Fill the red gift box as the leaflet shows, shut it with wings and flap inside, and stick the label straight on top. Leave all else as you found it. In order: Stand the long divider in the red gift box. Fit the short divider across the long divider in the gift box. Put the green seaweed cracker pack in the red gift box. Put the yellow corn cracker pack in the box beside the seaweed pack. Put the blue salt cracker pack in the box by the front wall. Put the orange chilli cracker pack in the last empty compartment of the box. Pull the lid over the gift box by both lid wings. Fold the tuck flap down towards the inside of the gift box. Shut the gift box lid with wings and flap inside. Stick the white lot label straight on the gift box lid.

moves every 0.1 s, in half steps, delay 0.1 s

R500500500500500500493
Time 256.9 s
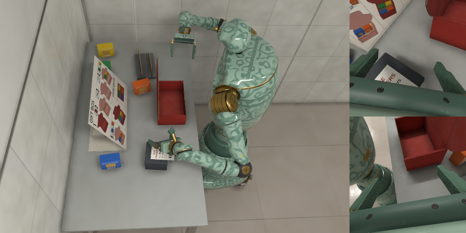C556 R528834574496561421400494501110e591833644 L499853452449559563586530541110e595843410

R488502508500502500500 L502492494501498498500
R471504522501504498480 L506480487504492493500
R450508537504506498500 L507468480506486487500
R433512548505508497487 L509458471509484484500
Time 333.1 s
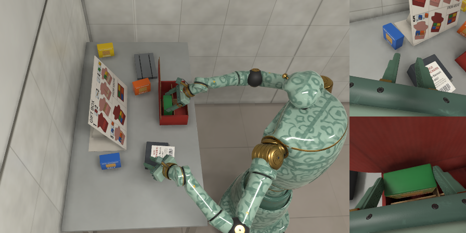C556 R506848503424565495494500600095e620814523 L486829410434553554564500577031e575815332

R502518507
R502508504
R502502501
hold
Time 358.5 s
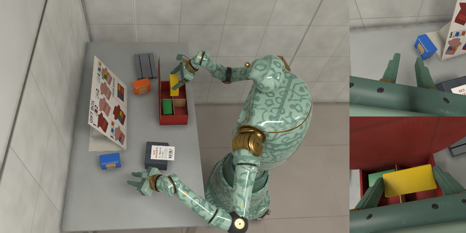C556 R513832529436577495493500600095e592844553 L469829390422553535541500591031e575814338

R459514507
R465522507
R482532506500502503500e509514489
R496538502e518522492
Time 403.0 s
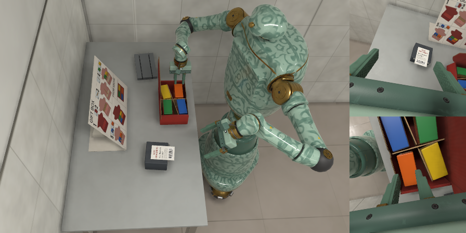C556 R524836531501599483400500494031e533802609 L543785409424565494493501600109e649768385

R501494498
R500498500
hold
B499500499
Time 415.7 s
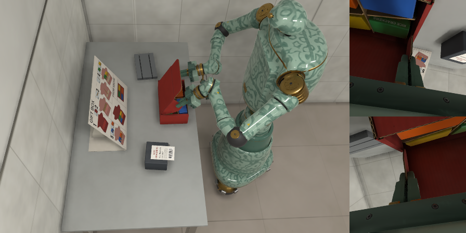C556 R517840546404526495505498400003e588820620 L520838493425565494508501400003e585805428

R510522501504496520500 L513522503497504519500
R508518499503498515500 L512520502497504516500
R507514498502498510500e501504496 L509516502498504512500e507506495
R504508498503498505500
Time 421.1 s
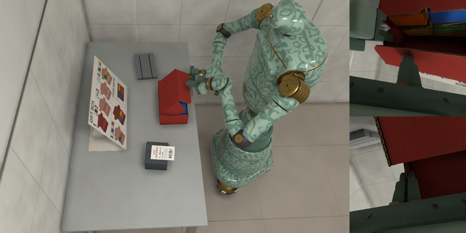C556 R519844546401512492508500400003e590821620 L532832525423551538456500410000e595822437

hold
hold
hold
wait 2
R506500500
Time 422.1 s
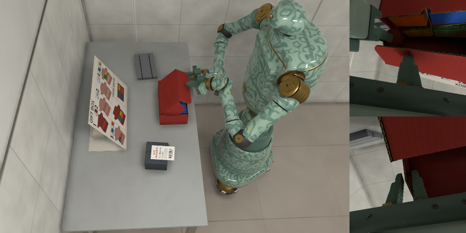C556 R526843546401513493507500400018e594824621 L533832525423551538455500410000e595822437

R513470522492500488500
R478454531488498477500
R460446537485496471500
R455442538482498469495e475438547
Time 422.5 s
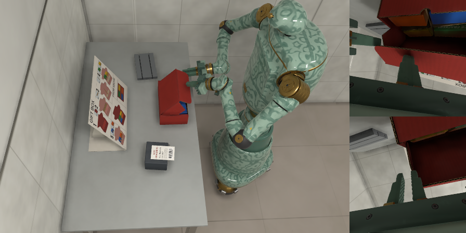C556 R526836552403524491508493401015e593816630 L533832525423551538455500410000e595822437

R453442539482498469500e472432545
R455446535483496470500e476430540
R457458516488492468500
R461474496490488468500
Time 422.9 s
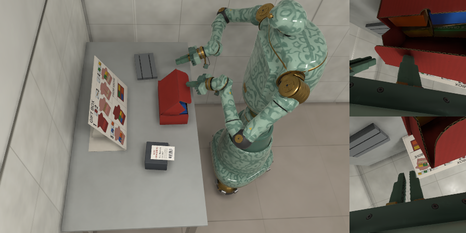C556 R516824559412544484507479403010e587802638 L533832525423551538456500410000e595822437

R468498470496482468500
R476516451500478469503
R480526441503476471503
R481528439505474473495
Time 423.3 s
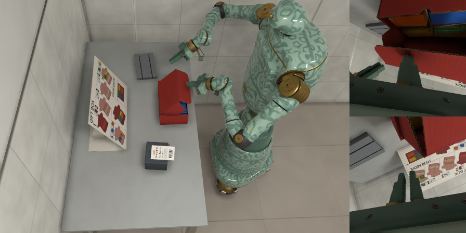C556 R510824552428563471516475404013e578797632 L533832525423551538455500410000e595822437

R481526439503474471500
R480524441502476473489
R481526442504476474500
R483526440505476473500
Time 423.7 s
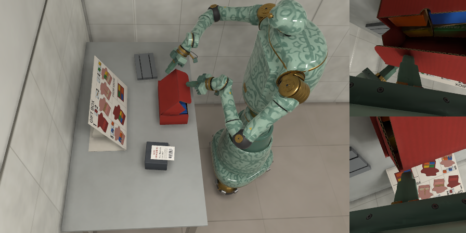C556 R505831538449577462529474408000e569794620 L533832525423551538455500410000e595822437

R483524440503476471500
R486524446502476476500
R490530462501482483500
R494536479501490490500
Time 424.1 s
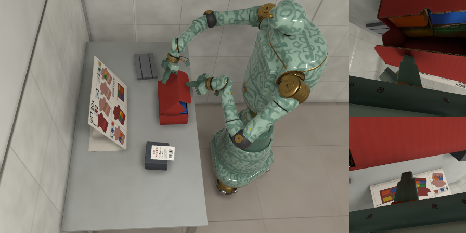C556 R502837525473586458540470413000e562793604 L533832525423551538455500410000e595822437

R498536490501496496500
R500532497
R502518501
hold
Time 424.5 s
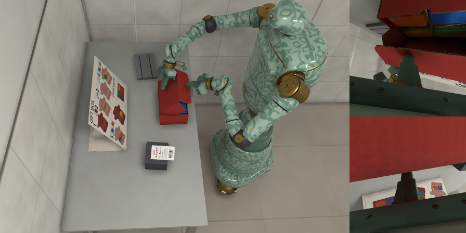C556 R501844523477588457542469414000e563795601 L533832525423551538455500410000e595822437

hold
R500500500
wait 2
R498500499
hold
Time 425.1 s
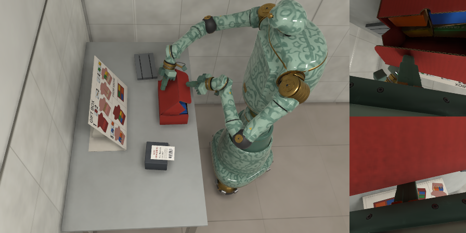C556 R501844524477588458542469414000e563796601 L533832525423551538455500410000e595822437

hold
hold
L496508499
R502500501 L496518499
L494522498
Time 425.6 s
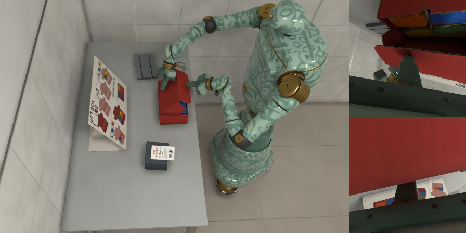C556 R501844524477588458542469414000e563796601 L532833525423551538455500410000e595822437

R503502500499500502500 L494520498
L494520498
R503500500500500503500 L496520499
R503500500 L496520499
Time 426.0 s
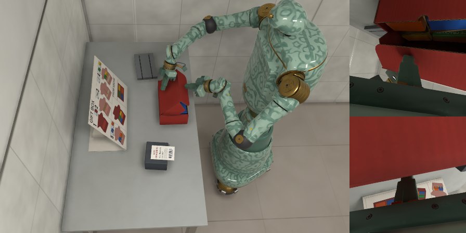C556 R501844524476587457542469414000e563796602 L531837525423551539455500411000e596823436

R504502498 L496520499
R506504500500500503500 L496524499
R506504500 L498524499
R506504502499500504500 L501524498e503502497
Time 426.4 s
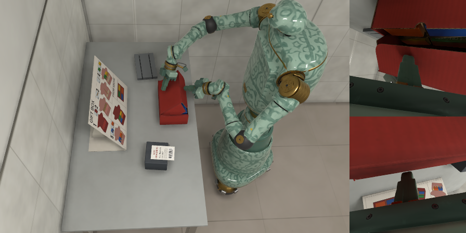C556 R502845524474587457542470414000e564797603 L530842525423551539455500411000e597824436

R504502501500500506500e502498513 L503524500
R503502500500500503500 L500516500
hold
hold
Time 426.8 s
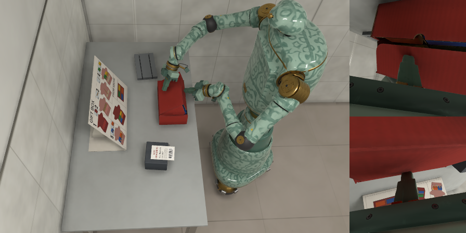C556 R503846524472586457543471414000e564797605 L531845525423551538455500410000e598824436

hold
L493504499
L490508499
R503504500500500503500 L493514499
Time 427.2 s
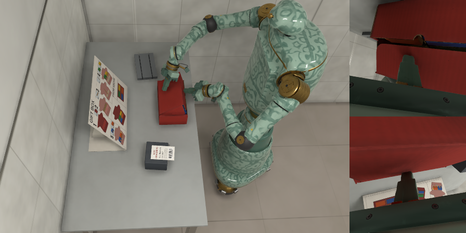C556 R503846524472586457543471414000e564797605 L530846525423551538455500411000e598824436

R506506500499500504500 L500518500
R506506500499500504500 L503522500
R504506501502500504500 L503522500
R504506501500500503500 L502514501
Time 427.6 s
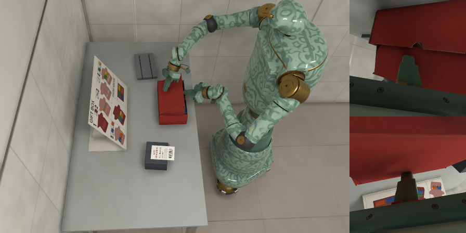C556 R504847524469585457544473414000e565798606 L531850525423551538455500411000e599825436

L504510501
R503506500500500500500 L509504502
R503508500502500501500 L516498503
R506508500 L519486503500500497500
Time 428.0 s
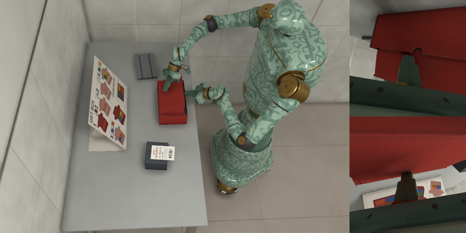C556 R504847524467584457544473414000e566798607 L533851525423552538456500410000e601826437

R507508501502500501500 L519476503497500495500
R507510501 L514462502495500490500e482490506
R507512501500500500500 L507450501493498486500e471484512
R506512500500498500500 L500446497493496484500
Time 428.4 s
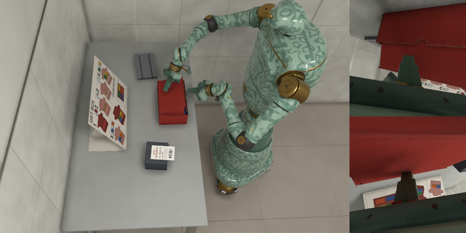C556 R505847524465583456545474414000e566799608 L536843525427558536456500410000e598825438

R504512501 L493450496493496486500
R504510501502500501500 L480464493493498489500
R506512502 L465480489497500492500
L458492488497500495500
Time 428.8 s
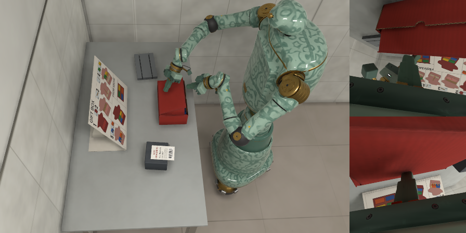C556 R505848524464582456545475415000e567800608 L531835523432566532458500409000e592821440

L456496486498498496500
L462498489
L469498490498500499500
L482498493
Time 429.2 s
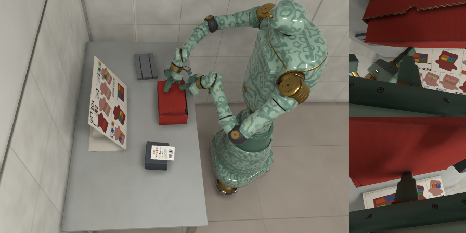C556 R505848524464582456545475415000e567800608 L523835521433568531458500409000e588818440

hold
hold
hold
L507516501
L513530503
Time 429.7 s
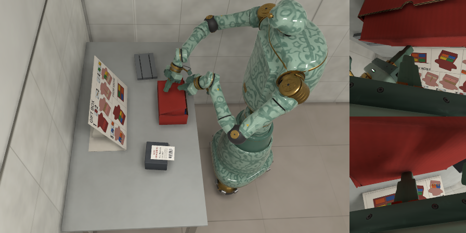C556 R505848524464582456545475415000e567800608 L522835520433568531458500409000e589818440

L514532502
R504506501 L513530500e511508493
R503492500 L512530502
R501476498 L510532501
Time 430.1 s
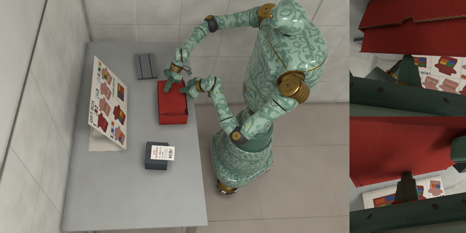C556 R506848524464583457545475415000e567800608 L525842521433567531458500409000e591820439

R500462500 L513536500
R500462500 L511538499500500497500
R500466500 L508536499
R498470499 L506530500
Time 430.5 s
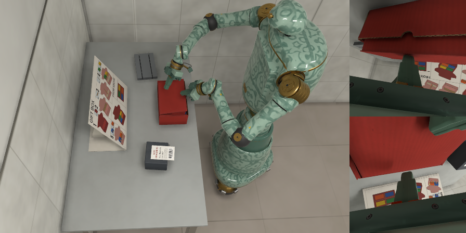C556 R506841524464583457545475414000e565796609 L527849521433567531458500409000e594823439

R498482499 L503524500
L503522500
hold
hold
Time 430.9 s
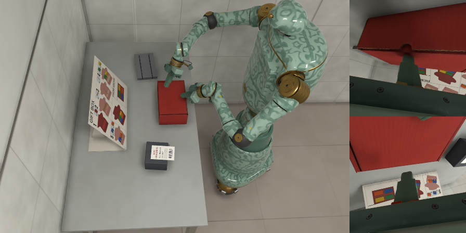C556 R506838524464583457545475414000e565795609 L528853521433567531458500409000e596824439

hold
R500500521 L500482497
R499500544 L497458495497502500511
R499498562 L485450484489508501500
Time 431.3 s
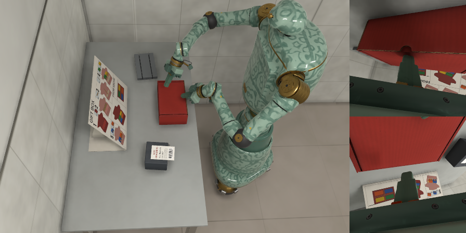C556 R505838527464583457545475414000e566795613 L527850521433568531458500409000e594823439

R500498568 L473460469480514502514
R497500556 L465474457476518503500e469450468
R497500537 L462488449473522504504e473450464
R499500517 L464494443472524502500
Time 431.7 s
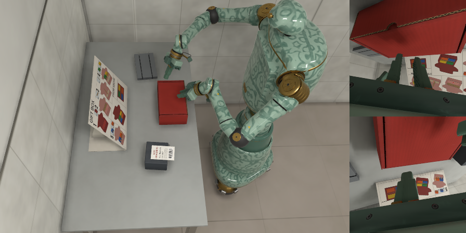C556 R505838540464583457545475415000e570794622 L521842513435571528448485416026e588813433

R500500506 L467496440473526501500
L470498440476528500500
L474500438477528502500
L479500432479530503500
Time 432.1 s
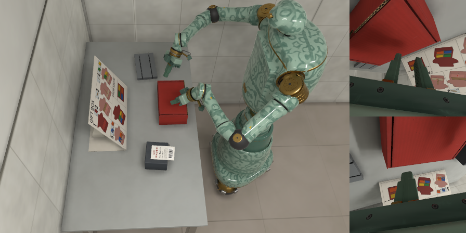C556 R504838541465583457545475414000e570794622 L514842500440576526432470433026e587804424

L480502428482532503500
L486502425485532505500
L491504421486532507500
L494502418488534508500
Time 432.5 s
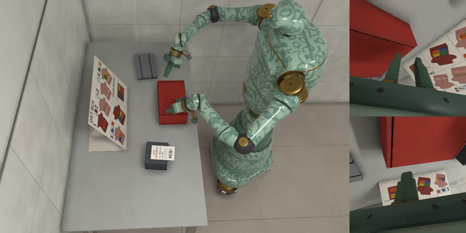C556 R504838541465583457545475414000e570794622 L510843484444578530420459456026e592797414

L497502414490534512500
L503500410491532516500
L508498407492530519500
L512496405492528522500
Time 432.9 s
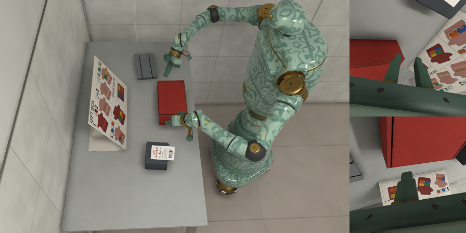C556 R504838541465583457545475414000e570794622 L510843464445575537417449480026e602792403

L517496404492526525500
L521492405492524528500
L524490405491520529500
L528490408490516531500
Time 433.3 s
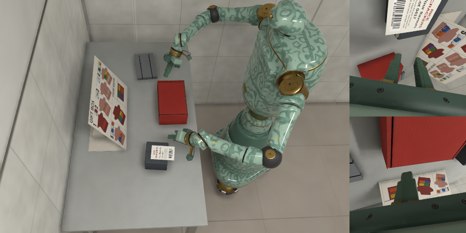C556 R504838541465583457545475414000e570794622 L514842443439566544426433499026e616788395

L527488416490514531500
L520490436490510523500
L514494459494506516500
L508496481498504509500
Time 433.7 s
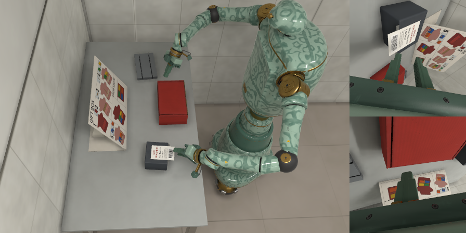C556 R504838541465583457545475414000e570794622 L520839426431556545441420510026e626786392

hold
hold
hold
hold
L504518511503502505500
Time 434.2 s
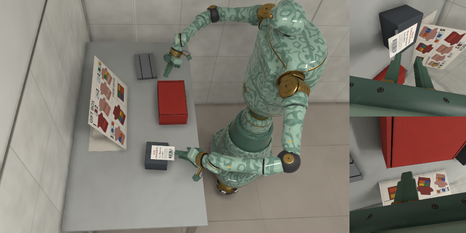C556 R504838541465583457545475414000e570794622 L520839425430555546443419511026e627786392

L509538521509504511500
L512550523511502515500
L510554525511502518500e524582531
L505550525511502515500e519592542
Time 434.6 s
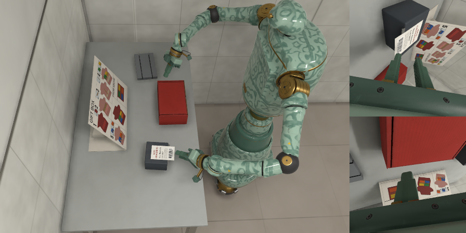C556 R504838541465583457545475414000e570794622 L522848429427546550451413507026e630799396

L495544522508502512500e509584547
L480528514506500508500e492560540
L471514509503500503494e480536530
L472500505e477518517
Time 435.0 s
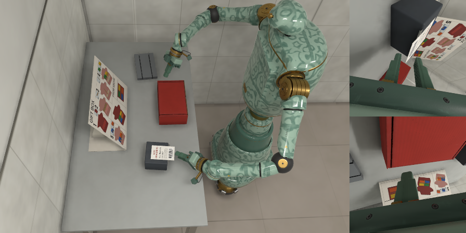C556 R504838541465583457545475414000e570794622 L519856433424537554458409502026e629813405

L480492502e485506508
L489490501
hold
hold
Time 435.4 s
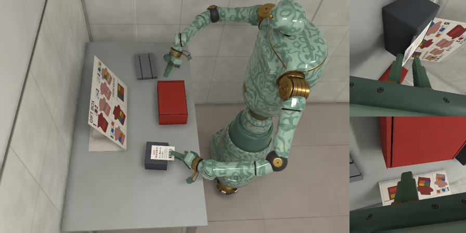C556 R504838541464583457545475414000e570794622 L515855433424537554458409502020e626814406

hold
L501496498500500500480
L500494500
L500494500
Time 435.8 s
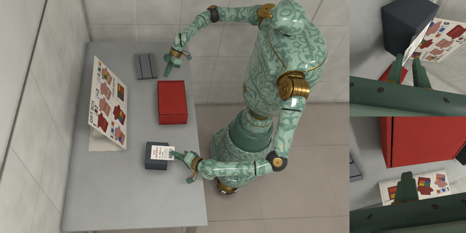C556 R504838541465583457545475414000e570794622 L515854433424537554457410502002e626813405

hold
hold
hold
hold
hold
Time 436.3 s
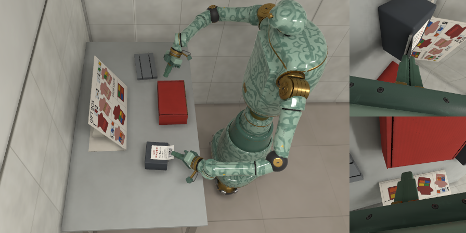C556 R504838541465583457545475414000e570794622 L515853433424536554458409502000e626813406

L511486499
L521464500
L528442498
L526430501
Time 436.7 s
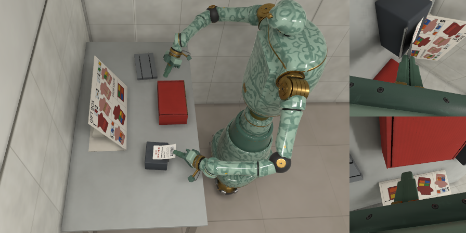C556 R504838541465583457545475415000e570794622 L518846433424537554458409502000e630808401

L518420510497502497500
R500500500 L505418522494504498500e494422464
L482426545491508495500e463436479
L463442565488508492500e442466497
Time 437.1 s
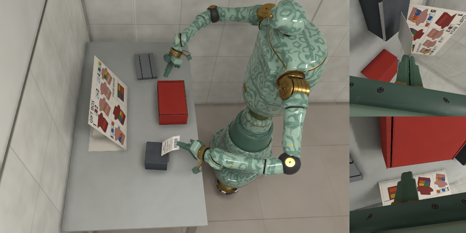C556 R505838541464583457545475414000e570794622 L519829439427541554455411507000e628793393

L446458572495496496500
L436470575506482502500
L444478584513478506500
L459482591518480507500e457572553
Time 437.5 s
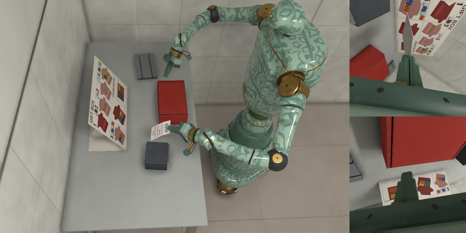C556 R504838541465583457545475414000e570794622 L506822455422540548455411502000e615796398

L479486598516486503500
L501492601511494499500
L517496606507500498500
L525500606504504498500
